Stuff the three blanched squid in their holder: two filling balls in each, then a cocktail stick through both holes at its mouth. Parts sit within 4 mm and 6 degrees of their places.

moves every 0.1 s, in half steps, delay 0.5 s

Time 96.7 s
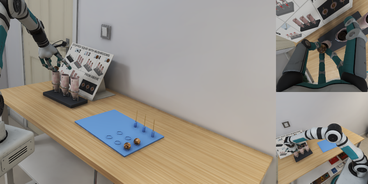C520 R393594583528588538448547429022t500481646i589471645m511515647r489515647l410470645e388509461

hold
hold
hold
hold
R502496496
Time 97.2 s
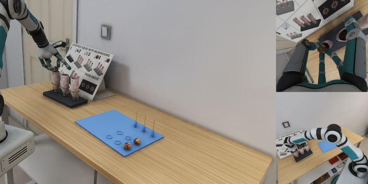C520 R393595583528588539448548429022t500481646i589471645m511515647r489515647l410470645e387510461

hold
hold
R504498497
hold
R502500496t500504498m498497499r502497498
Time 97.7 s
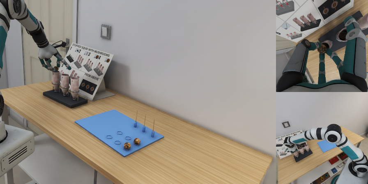C520 R393594583528588539448548429022t500481646i589471645m511515647r489515647l410470645e387510461

R503502495t500499500m500499500r500499500
R503502495m500501500r500501500
Rm500501500r499501500
Rt500500499m501501500
Rt500499500m501501500r499501500
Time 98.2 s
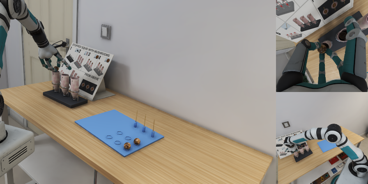C520 R393595583528588539448548429022t500481646i589471645m511515647r489515647l410470645e388509461

Rt500497500m502503500r498502500
Rm502503499
Rt500499500
hold
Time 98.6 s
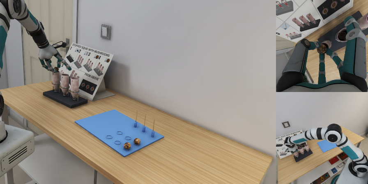C520 R393595582528588539448548429025t500479646i589471645m512517647r488517647l410470645e388509461

R509490491500502500500t500499500i503499499m502503501r498503500l497499499
R525470476497504501500t500494500i512496494m504505501r496506500l488496493
R543466456497508501500t500490501i513496492m505507501r495508500l487496492
R562486436497514501500t500492500i515495489l489497493
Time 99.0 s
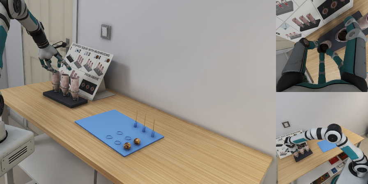C520 R393595582528588539448548429030t500477646i589471645m513519646r486518647l410470645e388509461

R573508426496516500500t500495500i512496491m503504500r497504500l488496491
R578516425496516500500l492498494
R578516422496518498500i505498496l493498493
R576516421498520499500i503499497l496499497
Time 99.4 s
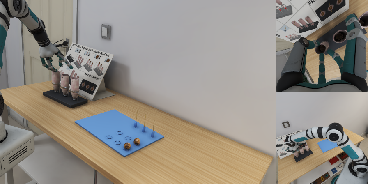C520 R398591578529589537446547430040t500472646i598468641m516523647r483523647l401468640e390506457

R575516423497520501500l496499497
R577516424497520501500i502499498
R578516425498520499500
R578516422498520499500i501500499
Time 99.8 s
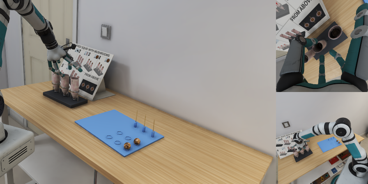C520 R417594559534589530436545438050t500467646i610464632m519527647r481526647l390465632e394500447

R577516424499522502500l499499499
R577514424500524500500
R577516424500524500500
R577516424502524501500
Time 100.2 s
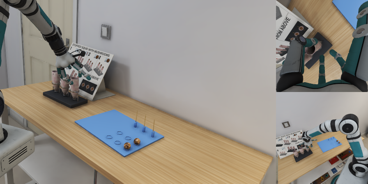C520 R432598545537590524428544446050t500467646i612463629m519527647r481526647l388464630e399496439

R578516422502524501500
R577516424501524498500
R577516424501526498500
R575516423502528501500
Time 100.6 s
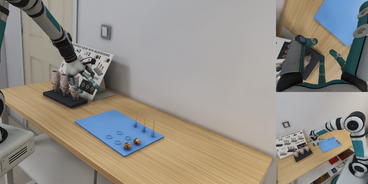C520 R449602528540590518420543459050t500467646i613464629m519527647r481526647l387463629e402493432

R575516423502528501500
R577516424503528499500
R577516424504528497500
R577516424504528497500
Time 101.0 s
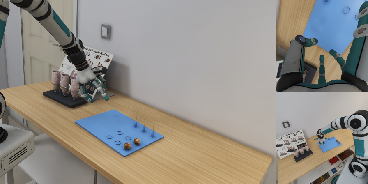C520 R466606512542590512413544476050t500467646i613464629m519527647r481526647l387463629e405492428

R577516424505528498500
R577516424505528498500
R575516423504528497500
R574518425504528497500
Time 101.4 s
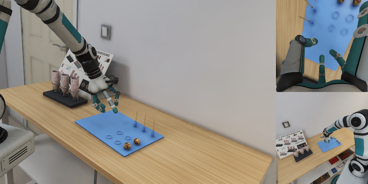C520 R486611493544590504410544498050t500467646i613464629m519527647r481526647l387463629e409493426

R564522436503524499500
R544530455502516501500
R526528475500510500500
R513518486500506500500
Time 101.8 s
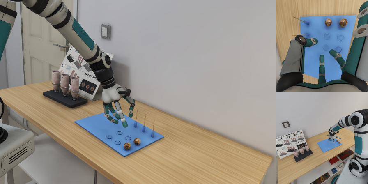C520 R503615477544590498412544519050t500467646i613464629m519527647r481526647l387463629e416494425

R505508494
R502502496
hold
R499500497
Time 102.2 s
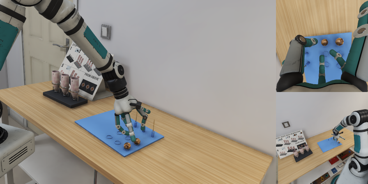C520 R511620468543590494415543529050t500467646i613464629m519527647r481526647l387463629e423496426

hold
hold
hold
hold
hold
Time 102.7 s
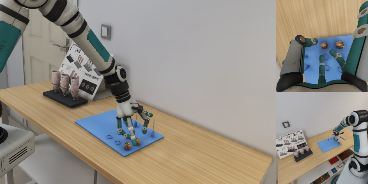C520 R512622467543590494415543530050t500467646i613464629m519527647r481526647l387463629e424497427

R498500499
R497500501
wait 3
R503518499t500503500m498497500r502497500
R504536500t500506500m496494500r504494500
R503538499t500509500m494492500r506492500
R500528500t500511500m493490500r507491500
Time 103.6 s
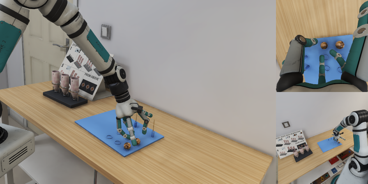C520 R512622468543590494415543530050t500467646i613464629m519527647r481526647l387463629e424497427

R499516497t500512500m493490500r507490500
Rt500509500
Rt500503498i499500501m497496498r503496498l501501501
R498498499t500506496i497501503m496495496r504495496l503501503
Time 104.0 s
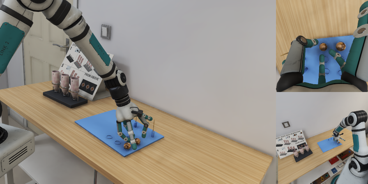C520 R513628468543590494415543530039t500472647i613464629m516522647r484522647l387463629e428499429

Rt500508494i495502505m495494495r505494495l507502506
Ri494502505r504495496
R498492499i494502505l506502505
R497460501i494502505m496495497l506502505
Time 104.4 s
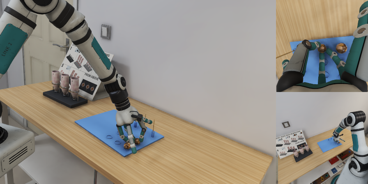C520 R513630468543590494415543530023t500480647i612464629m511515648r489515648l388464630e429500430

R490426506500498500500i494502505l506502505
R465416521501490498500i494502504l506502504
R442422537500482496500i494502504l503501502
R431434551500476496500i493502504
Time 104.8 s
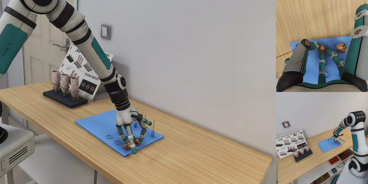C520 R513630468543590494415543530022t500481646i607466634m511515647r489515646l394465635e429500430

R426444557501472498500i493502504l503501502
R424450561501472498500i493502504
R423456563501472498500i494502503m497494496
R423462567499470497500
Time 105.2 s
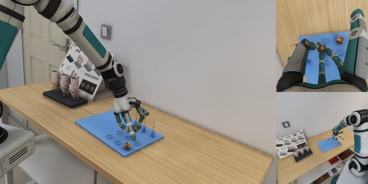C520 R506613473545589497414544524022t500481646i600468639m511515647r489515646l401467640e417494423

R423466572499468497500
R425468573500468500500
R424472575500470500500
R426476575500470500500
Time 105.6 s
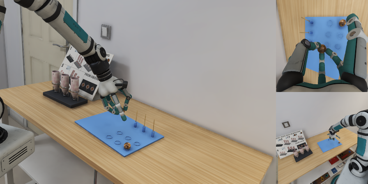C520 R489602486547588507412547506022t500481646i592470644m511515646r489515646l403468642e405490417

R425482577500470500500
R427484578498470499500
R426486580497472501500
R428488581497472501500
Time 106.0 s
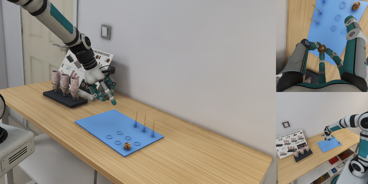C520 R472595503546587517414548485022t500481646i590471644m512515646r489515646l403468642e400490415

R428492581497472501500
R428494581500474500500
R429494579500476500500
R429494579500476500500
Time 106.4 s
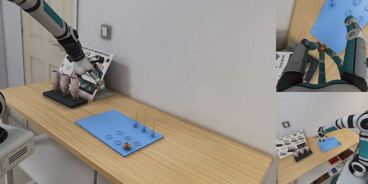C520 R453591522541587526421548463022t500481646i590471644m512515646r489515646l403468642e399490419

R430494582500476500500
R430496582500478500500
R429496579500478500500
R429496579502478501500
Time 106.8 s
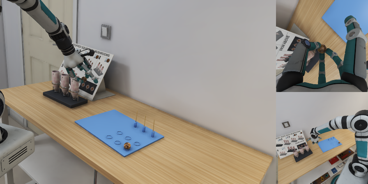C520 R438590538537588531429548449022t500481646i590471644m512515646r489515646l403468642e399492428

R432498576503480499500i499500501m496495497r503495497
R451512556498486499500
R470522534496490500500
R485520517497494501500
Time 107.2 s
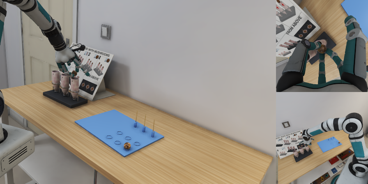C520 R422590557532588536439548437022t500481646i590471644m512515646r489515646l403468642e397496440

R492510507500496500500
R497502501
R501500498
hold
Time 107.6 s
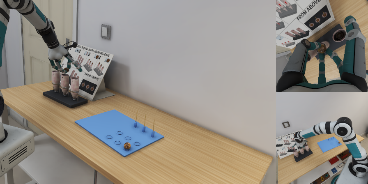C520 R410593570528588537447547429022t500481646i590471645m511515646r489515646l403468642e394501450

hold
hold
hold
R504498497
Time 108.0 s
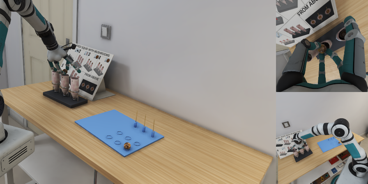C520 R409594571527588538448547429022t500481646i589471645m511515646r489515646l403468642e394502452

hold
hold
R502498496
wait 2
R502500496t500504498m498498499r501498499
R502502496t500501500m500499500r500499500
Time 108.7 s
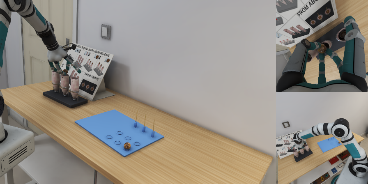C520 R409594571527588538448547429022t500481646i589471645m511515646r489515646l403468642e394502452

R502502496t500499500m500501500r500501500
Rm501501500r500501500
Rt500499499r499501499
Rt500499500m501501500
Rt500498500r499501500
Ri505498497m501502499r499502500l496499497
Ri513496492m501502500r498503501l491497493
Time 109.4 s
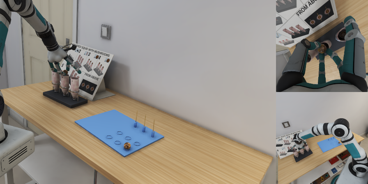C520 R409595571527588538448547429025t500479646i589471645m512516646r488516646l403468642e394502452

Ri515495491l487496491
R511486487t500496501i515495490m503504501r497504501l489497491
R523466471497502501500t500493501i512496491m504506501r495507501l492497493
R540470448496506500500t500490500i508497493m506508500r495508500l495498496
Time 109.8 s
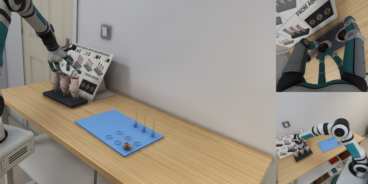C520 R409595571527588538448547429027t500478646i589471645m513517646r488517646l403468642e394502452

R556496429496508500500t500493500r496506500
R565514420498508499500i503499497l498500499
R564516418498510499500
R564516418496510500500
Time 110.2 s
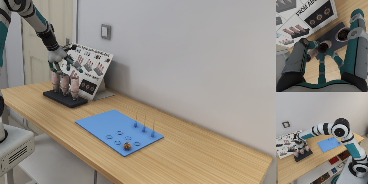C520 R411593569528588538448547429033t500475646i605466636m514520646r485520647l392465633e394501449

R564518418496510500500
R566518418498512499500
R566518418498514499500
R564518418498514499500
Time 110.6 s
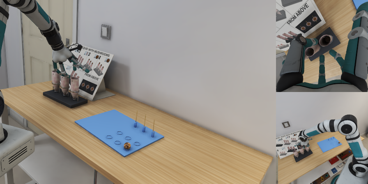C520 R423593554530589534444545431050t500467647i610464632m519526646r481527647l387463629e398495438

R564518418498514499500
R564516418498516499500
R566518418500518500500
R564518418500518500500
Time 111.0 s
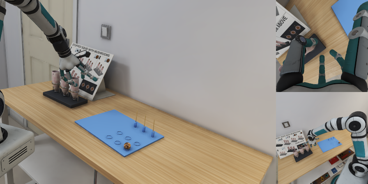C520 R437597537532590530438544435050t500467647i611464631m520527646r481527647l388464630e400492429

R564518418500518500500
R564518418500518500500
R566518418500520500500
R563516419500522500500
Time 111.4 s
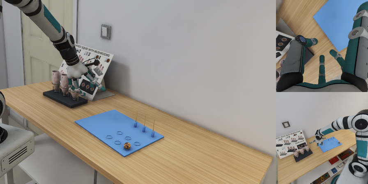C520 R452601519536590525431544442050t500467647i611464631m520527646r481527647l388464630e401491421

R563518419500522500500
R564518418501522498500
R566518418501522498500
R565518420501522498500
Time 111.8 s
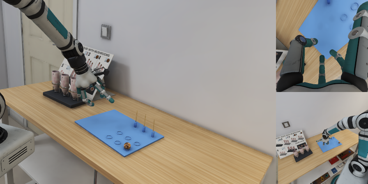C520 R468606499538590520422543454050t500467647i611464631m520527646r481527647l388464630e402490416

R565518420501522498500
R563518419503522499500
R563520419503522499500
R552526434500518500500
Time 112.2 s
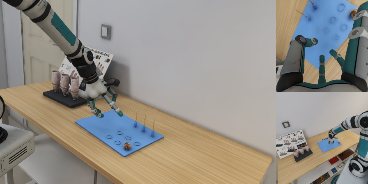C520 R483611481541590515416544468050t500467647i611464631m520527646r481527647l388464630e404490415

R533530458497512501500
R519526478496506503500
R510516489
R505508494500502500500
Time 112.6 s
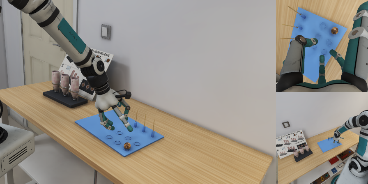C520 R495615466543590510412544481050t500467647i611464631m520527646r481527647l388464630e409490415

R502502496
hold
hold
hold
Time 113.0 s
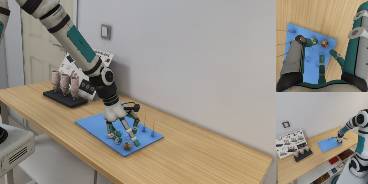C520 R502621458542591506410542488050t500467647i611464631m520527646r481527647l388464630e415492417

hold
R497500501
hold
R497500501
hold
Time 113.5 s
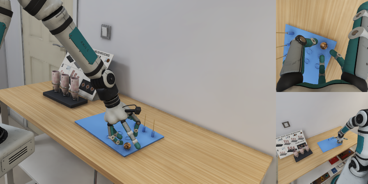C520 R503622457542591506410542488050t500467647i611464631m520527646r481527647l388464630e415492417

hold
R501502498t500501500
R503518499t500504500m498498500r502497500
R507536499t500508500m496495500r504494500
R505538498t500510500m494492500r506491500
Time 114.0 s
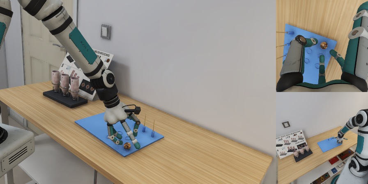C520 R502622458542591506410542488050t500467647i611464631m520527646r481527647l388464630e415492417

R503530499t500511500m493491500r507490500
R498516499t500511500m493490500r507490500
Rt500505500m493491500
Rt500501500m499498500r502497500
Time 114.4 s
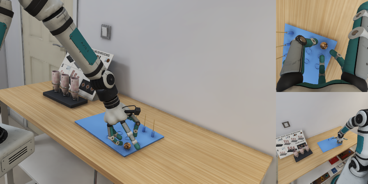C520 R503626458542591506410542488045t500471647i611464631m518525646r482525647l388464630e419493419

Rt500504497i501500499m498498497r502497497
Rt500509495i499501501m497496496r504496496l502500502
Rt500511494i495502504m495494495r505494495l506502505
R500492500i494502505l508502507
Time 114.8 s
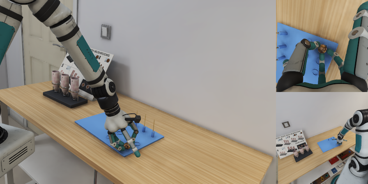C520 R503630458542591506410542488024t500481648i611464631m512517648r488516648l388464630e422495421

R498464504t500508496i494502505r505493496
R490436511500496500500i497501503l506502505
R472434535500488500500i498501501m496494497l505502504
R453448560498482499500
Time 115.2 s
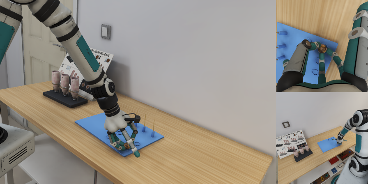C520 R503630458542591506410542488023t500482646i608465634m512517647r489516647l390464632e422495421

R444464575498480499500i497501502
R439472580500478500500i495502503r504493496
R439476580500476500500
R439476580500476500500
